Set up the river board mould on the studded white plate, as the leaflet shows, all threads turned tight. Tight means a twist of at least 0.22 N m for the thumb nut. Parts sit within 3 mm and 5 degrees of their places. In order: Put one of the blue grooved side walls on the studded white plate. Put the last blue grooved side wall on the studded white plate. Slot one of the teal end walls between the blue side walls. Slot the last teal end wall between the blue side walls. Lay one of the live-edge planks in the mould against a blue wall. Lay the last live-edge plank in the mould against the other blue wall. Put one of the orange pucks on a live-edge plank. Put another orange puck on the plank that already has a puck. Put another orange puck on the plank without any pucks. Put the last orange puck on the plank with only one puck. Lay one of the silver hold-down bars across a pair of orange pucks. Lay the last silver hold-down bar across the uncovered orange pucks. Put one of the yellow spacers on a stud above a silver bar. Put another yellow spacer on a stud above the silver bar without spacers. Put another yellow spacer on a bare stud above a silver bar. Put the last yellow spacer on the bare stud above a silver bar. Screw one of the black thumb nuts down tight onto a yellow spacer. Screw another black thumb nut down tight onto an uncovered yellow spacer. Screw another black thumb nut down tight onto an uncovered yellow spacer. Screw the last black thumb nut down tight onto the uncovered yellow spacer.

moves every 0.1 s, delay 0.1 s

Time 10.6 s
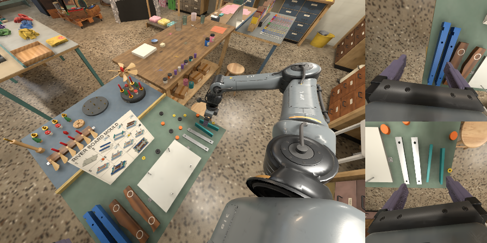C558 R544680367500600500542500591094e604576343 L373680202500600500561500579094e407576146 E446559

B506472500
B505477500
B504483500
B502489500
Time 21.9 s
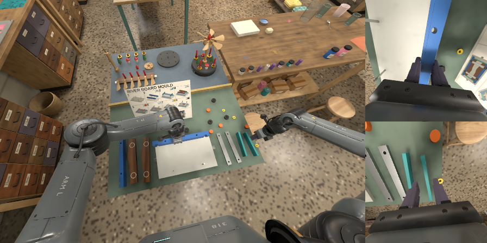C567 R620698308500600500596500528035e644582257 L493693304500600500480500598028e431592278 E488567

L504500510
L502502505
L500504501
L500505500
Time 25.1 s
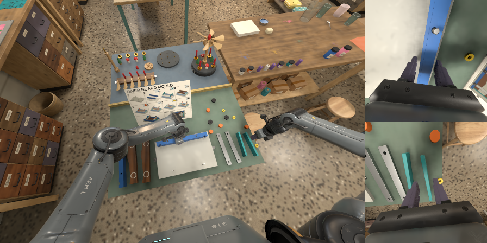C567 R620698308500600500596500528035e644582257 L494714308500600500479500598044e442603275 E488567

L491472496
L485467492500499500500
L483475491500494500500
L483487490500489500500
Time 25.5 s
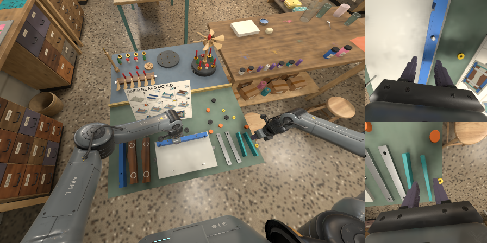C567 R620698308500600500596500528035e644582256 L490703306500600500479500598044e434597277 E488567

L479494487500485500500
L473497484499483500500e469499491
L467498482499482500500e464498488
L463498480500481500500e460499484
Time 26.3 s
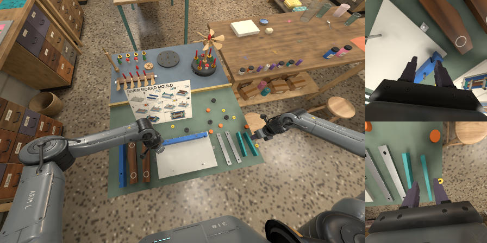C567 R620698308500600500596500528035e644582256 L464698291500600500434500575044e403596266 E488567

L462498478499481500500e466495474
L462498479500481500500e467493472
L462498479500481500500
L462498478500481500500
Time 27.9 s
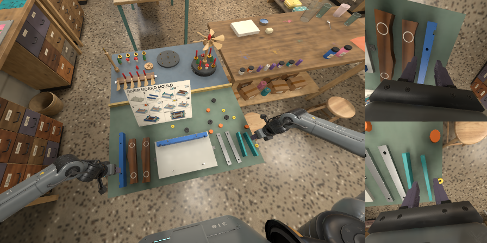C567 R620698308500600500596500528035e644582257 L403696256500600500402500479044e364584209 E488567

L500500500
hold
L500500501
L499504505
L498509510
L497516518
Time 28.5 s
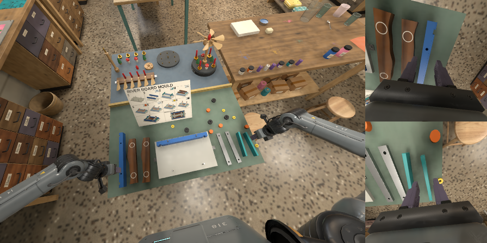C567 R620698308500600500596500528035e644582257 L403696257500600500402500480044e364584210 E488567

L495522525
L494525527
L495525524e510512525
L497525516
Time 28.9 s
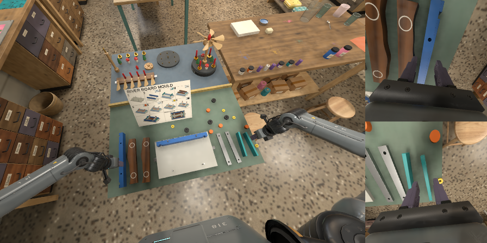C567 R620698308500600500596500528035e644582256 L401705266500600500402500480044e367589219 E488567

L498523508
L499519501
L500513500
L500507500
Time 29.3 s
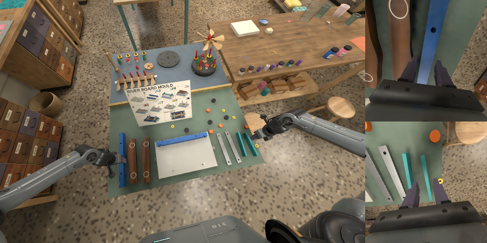C567 R620698308500600500596500528035e644582257 L400716271500600499402500480044e371595225 E488567

hold
hold
L500500500500500501460
L500500500500500500460
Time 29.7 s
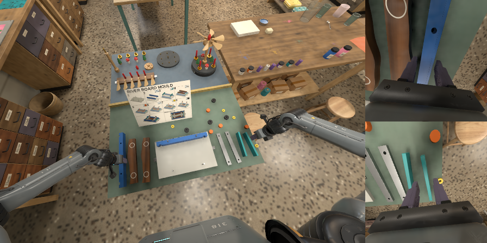C567 R620699308500600500596500528035e644582257 L400718271500600500402500480044e371596226 E488567

L500500500500500500460
hold
hold
L500500500500500500470
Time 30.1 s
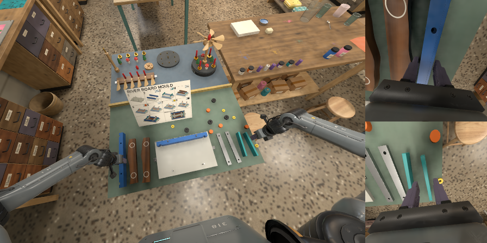C567 R620698308500600500596500528035e644582257 L399718271500600500402500480030e371596226 E488567

hold
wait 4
L500493500
L501484499
L507471498
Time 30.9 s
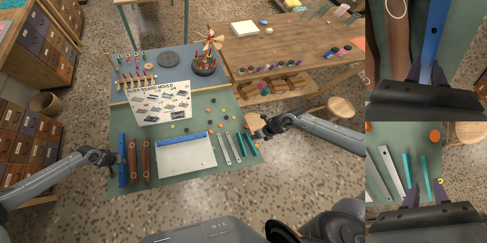C567 R620698308500600500596500528035e644582257 L400717270500600499402500480028e371595225 E488567

L513464494501501500500
L517471492501507500500e494485494
L520482489500512500500
L528488486500516500500
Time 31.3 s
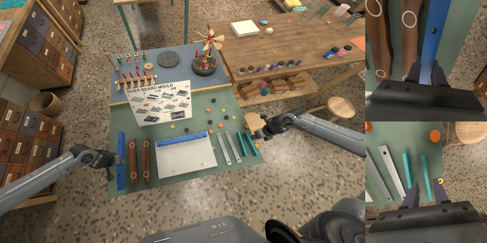C567 R620698308500600500596500528035e644582257 L404705268500600500402500481028e368589222 E488567

L535490481500518500500
L539491479500518500500
L540491479500518500500
L541490479500519499500
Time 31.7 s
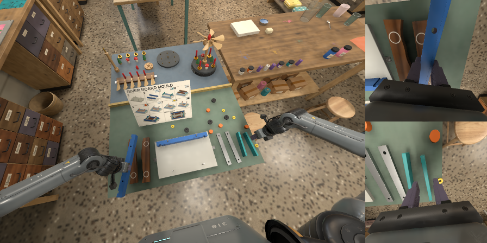C567 R620698308500600500596500528035e644582257 L419700260499600500401499510028e369590224 E488567

L542490481500519499500
L542491484500518500500e516509530
L542491488500518500500e521510535
L542490492500518500500e526511538
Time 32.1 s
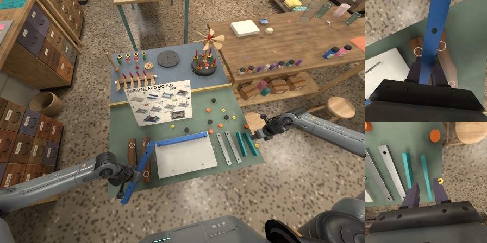C567 R620698308500600500596500528035e644582257 L435696252500600500406500535028e373594233 E488567

L542490495500518500500e531511540
L543490498500519499500e537508541
L544490502500519499500e543497547
L544490505500518499500e552485551
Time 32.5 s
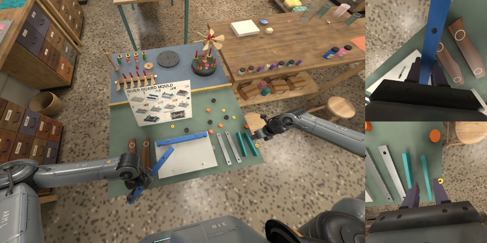C567 R620698308500600500596500528035e644582257 L457692249500600500422500563028e387598251 E488567

L544490509500518500500e554484546
L544490511501518500500e554483538
L545490512501518499500e551483530
L544490514500518499500e545488521
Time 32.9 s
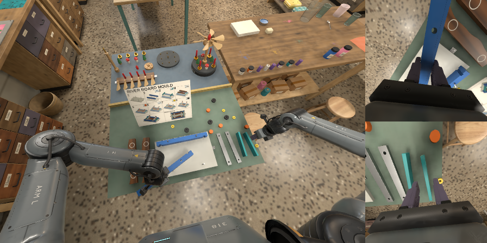C567 R620698308500600500596500528035e644582257 L476688252499600500443500582028e411592271 E488567

L544490515500518499500e546486517
L540491514501518499500e546480514
L535494512501516499500e537486509
L526505508500511499500e525500503
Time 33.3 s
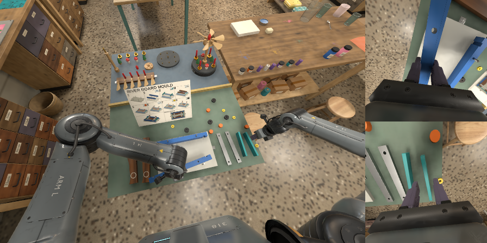C567 R620698308500600500596500528035e644582257 L493685258500600500465500594028e432585280 E488567

L516515505500505499500e516511499
L508518503e508512498
L502516501
L499508501
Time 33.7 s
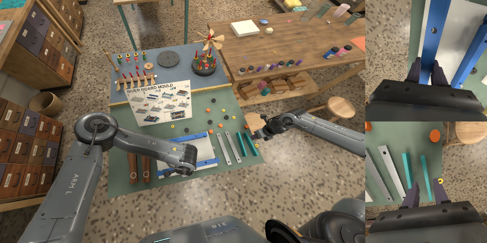C567 R620698308500600500596500528035e644582257 L503690261500600500479500598028e441587280 E488567

L499502500
L500499500
hold
L500499500
L501504500
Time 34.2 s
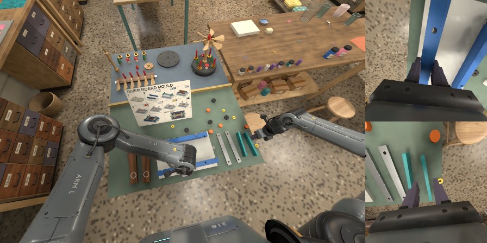C567 R620698308500600500596500528035e644582257 L503692261500600500479500598028e441589280 E488567

L501509500
L501510500
L500508500500501500500
L500505500
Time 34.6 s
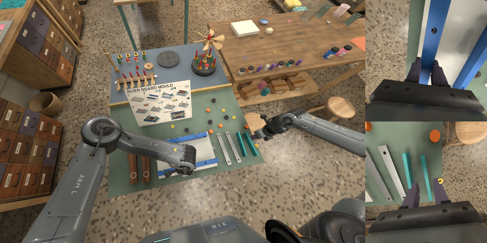C567 R620698308500600500596500528035e644582257 L504696261500600500479500598028e441592279 E488567

hold
hold
hold
R501507499 L500503500
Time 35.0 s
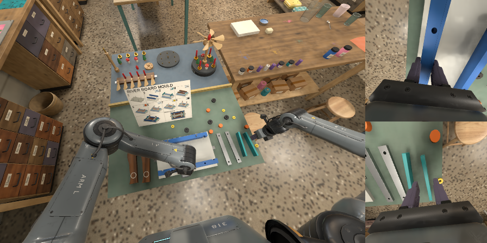C567 R620698308500600500596500528035e644582257 L504697261500600500480500598028e442593279 E488567

R501515497 L500510500
R501525494 L500518500
R502532494 L500524500
R501532496 L500526500e504515495
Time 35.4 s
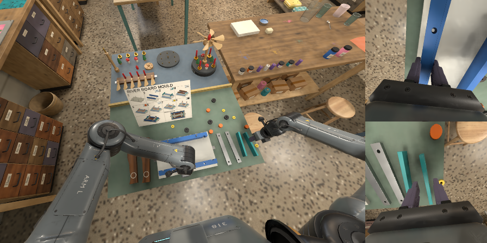C567 R620707307500600500596500528035e643584258 L504704261500600500480500598028e442596278 E488567

R500528498 L500523500e505512496
R501522500 L500516501
R501516500 L500509500
R500509500 L500503500
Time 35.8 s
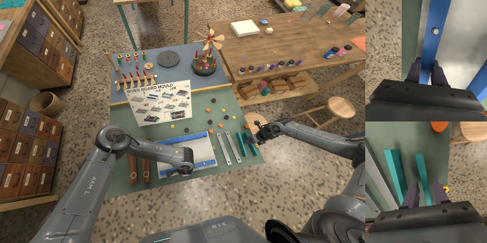C567 R621717306500600500596500528035e640591261 L503712261500600500480500598028e444601276 E488567

hold
R500500501500501499500
R500500501500501499464 L501500500500500500526
hold
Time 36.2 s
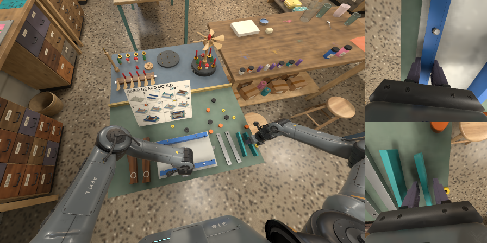C567 R621720306500600500596500528035e639592262 L503713261500600500480500598028e444602276 E488567

hold
L500500500
hold
hold
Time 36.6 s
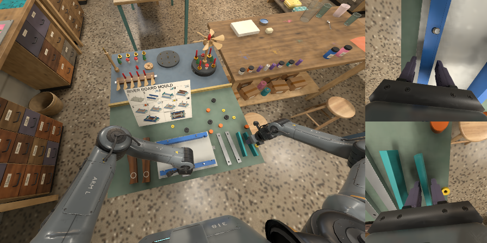C567 R621720306501600500596500527026e639592262 L504713261500600500480500598047e444602276 E488567

hold
hold
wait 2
R500492500 L499493500
R499482499 L497485500
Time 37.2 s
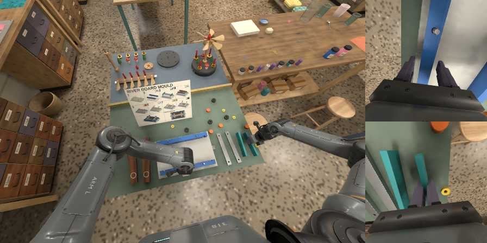C567 R621719306501600500596500528011e639592262 L503713261500600500480500598054e444602276 E488567

R493469498 L491483498500503500500
R484461495 L481485496500507500500
R469467491 L470488493500511500500e475483503
R456478487 L459492492500514500500e466484500
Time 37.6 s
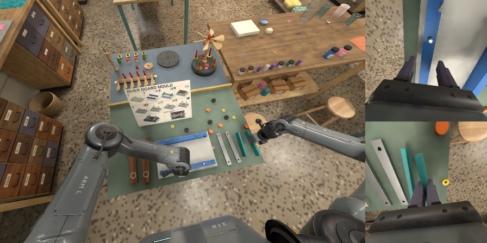C567 R617707305501600500596499528011e643586258 L499707260500600500485500599054e439597278 E488567

R448487485500501501500 L451493490500516500500e453491493
R447492484 L448493488499518500500e443497485
R448494483 L448492488499519500500e436502475
R447494484500501500500 L448492489500518500500e436502468
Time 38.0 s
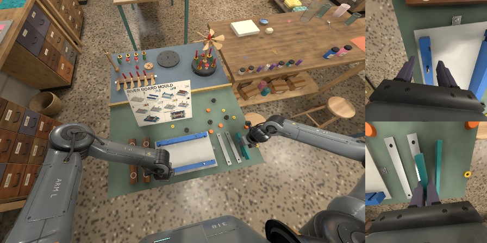C567 R593700297500600500596500527011e642586260 L476703255500600500513500599054e419593275 E488567

R447495485e481514525 L448493488500518500500e437500461
R447495485e477515528 L448493488500519500500e439499453
R447494486 L448492488500519500500e442496445
R447494487499501500500 L447493488500518500500e448489442
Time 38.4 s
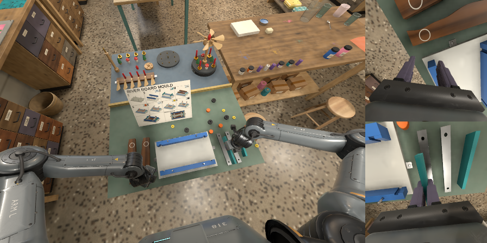C567 R570697291500600501597500526011e634592270 L453699250500600500540500592054e391593257 E488567

R446494489 L447493489500518500500e454486438
R445494490500501500500 L447492489501519501500e461485435
R445494491e450509535 L450493488500518500500
R446493492e443496539 L456494490500516500500e479484444
